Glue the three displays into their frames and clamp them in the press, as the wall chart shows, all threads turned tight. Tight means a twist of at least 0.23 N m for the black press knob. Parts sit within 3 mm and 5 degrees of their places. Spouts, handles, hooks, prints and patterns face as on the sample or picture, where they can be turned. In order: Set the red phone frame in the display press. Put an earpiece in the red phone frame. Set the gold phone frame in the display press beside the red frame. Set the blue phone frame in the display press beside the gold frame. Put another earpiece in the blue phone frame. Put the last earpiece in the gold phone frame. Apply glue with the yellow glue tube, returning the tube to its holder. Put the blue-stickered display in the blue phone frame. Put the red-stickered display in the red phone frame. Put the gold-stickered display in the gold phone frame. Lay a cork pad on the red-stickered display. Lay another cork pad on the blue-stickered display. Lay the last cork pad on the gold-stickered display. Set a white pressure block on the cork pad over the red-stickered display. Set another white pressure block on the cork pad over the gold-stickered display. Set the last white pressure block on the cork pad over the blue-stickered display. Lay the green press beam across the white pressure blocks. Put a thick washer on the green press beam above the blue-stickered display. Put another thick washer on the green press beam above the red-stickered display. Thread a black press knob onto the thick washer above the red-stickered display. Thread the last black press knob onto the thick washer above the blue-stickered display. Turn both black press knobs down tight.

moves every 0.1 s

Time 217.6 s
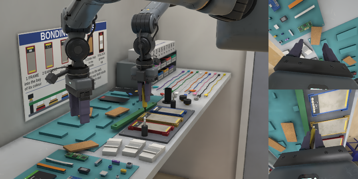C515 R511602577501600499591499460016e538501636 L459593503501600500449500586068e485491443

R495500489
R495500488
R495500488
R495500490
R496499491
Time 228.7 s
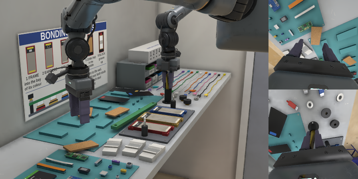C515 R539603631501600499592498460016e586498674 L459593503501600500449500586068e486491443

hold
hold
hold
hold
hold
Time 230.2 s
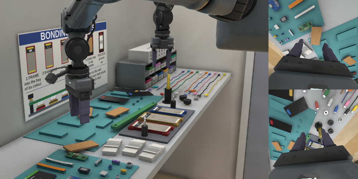C515 R530580639498600500596502527061e590486674 L459593503501600500449500586068e486491443

R477515519503450502500e486498495
R477520519503449502500e486502496
R478525518503449501500e484506496
R478528518503450501500e486514498
R478532519504450502500e485518497
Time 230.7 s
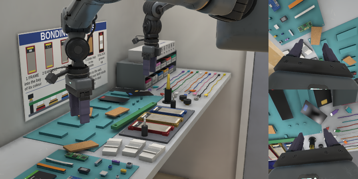C515 R518590648495600502542500591069e581489672 L459593503501600500449500586068e486491443

R479535518504451502500e484521496
R481535515504458501500e485524496
R485531512503467501500e491526498
R492523507502479501500e494519498
R497514504501490501500e498509500
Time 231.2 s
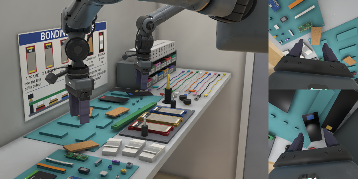C515 R508609656492600503464494593069e575500670 L459593503501600500449500586068e486491443

R498507501
hold
hold
hold
hold
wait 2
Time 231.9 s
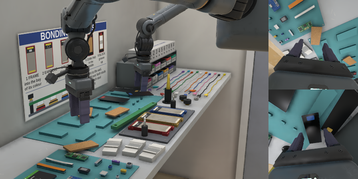C515 R508611657491600503462494592069e574501670 L459593503501600500449500586068e485491443

R500505501
R499510501
R500513500501500500500
R500513500
R499511500
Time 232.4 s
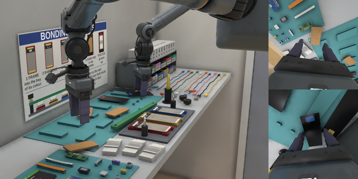C515 R508616657491600504462493592069e573504669 L459593503501600500449500586068e485491443

R499507500
hold
hold
R500500500500500500485
hold
hold
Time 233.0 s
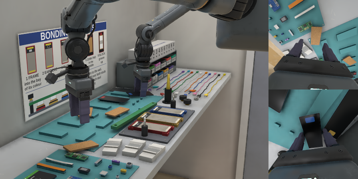C515 R507618657491600504462493592065e572505669 L459593503501600500449500586068e485491443

hold
hold
hold
R500495500500500500496
R500490497
R496486489500502500500
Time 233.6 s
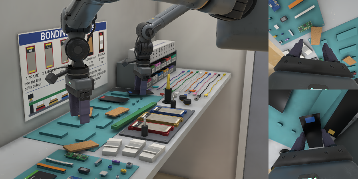C515 R508616656491600504462493592056e573504669 L459593503501600500449500586068e485491443

R492484478499506499500
R489484465499509499500
R488485456499511499500
R491487451498513498500
R496488448498515498500e477497485
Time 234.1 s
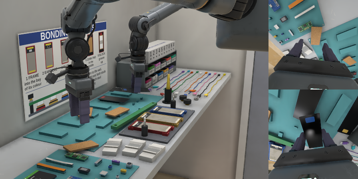C515 R502607636493600503479496598056e564503664 L459593503501600500449500586068e485491443

R503489448498516499500
R509490448498516499500
R517493450498516498500
R524495453499517498500
R532498457499517498500
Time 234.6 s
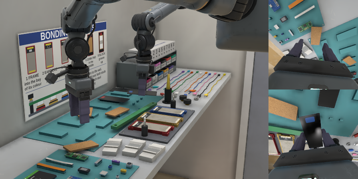C515 R511603606497600502513499599056e556504657 L459593503501600500449500586068e486491443

R537501461498516498500e493507493
R541505467498515498500e495505495
R542509471499514498500e493502494
R538514478499511498500e493506492
R529517485500508499500e495510495
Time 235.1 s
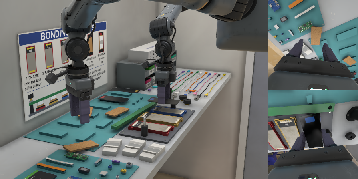C515 R531607591500600500536500593056e552507654 L459593503501600500449500586068e486491443

R517516492500505499500
R508512497
R502507500
R501503500
R500501500
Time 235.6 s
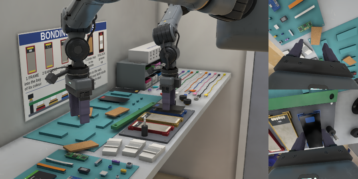C515 R536612589501600500540500592056e551511653 L459593503501600500449500586068e485491443

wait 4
R499501499
R499503498499501501500
R500504499
R501505500500500500500
R500504500
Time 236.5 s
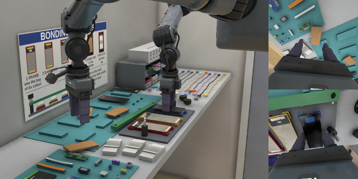C515 R536614588500600499541501591056e552513653 L459593503501600500449500586068e485491443

R500503500
R500502500
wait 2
R500500500500500500510
R500500500500500500507
hold
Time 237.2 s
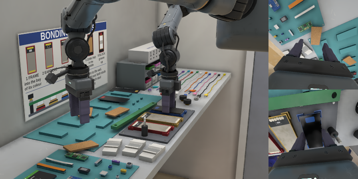C515 R536615588500600500541500591056e551513652 L459593503501600500449500586068e485491443

hold
hold
hold
hold
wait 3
R500495500
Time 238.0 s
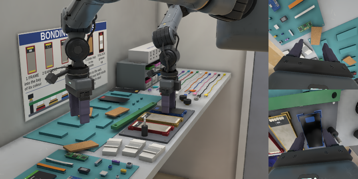C515 R536615588500600500541500591063e551513652 L459593503501600500449500586068e485491443

R500489501
R496481503
R490476507500500500511
R478479517
R467485526
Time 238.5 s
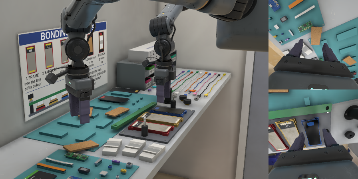C515 R529605594500600499541500591065e553506655 L459593503501600500449500586068e485491443

R461490531
R458494532e503488503
R457498533
R457500533
R457501532
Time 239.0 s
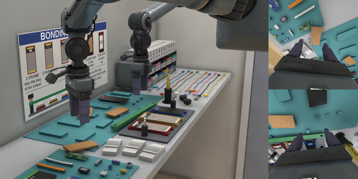C515 R508602610501600499541500591074e555501656 L459593503500600500449500586068e485491443

R458503532
R458506532
R460509532
R465511527
R472511521
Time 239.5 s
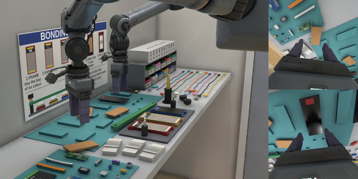C515 R484607628501600499541501591074e548504649 L459593503500600500449500586068e485491443

R482510514
R491510507501500500500
R497507503
hold
hold
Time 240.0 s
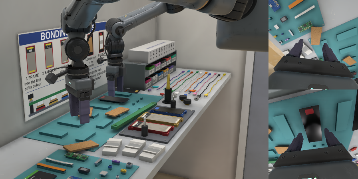C515 R480610631501600500541500591074e544507645 L459593503501600500449500586068e485491443

R499500500
hold
hold
hold
R500505500
R500510500
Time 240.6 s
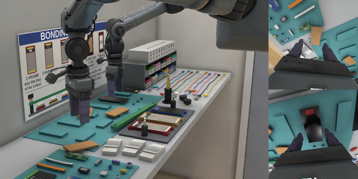C515 R480611631500600500541500591074e544508644 L459593503501600500449500586068e485491443

R500513500
R500514500
R500511500
R500507500
R499503501
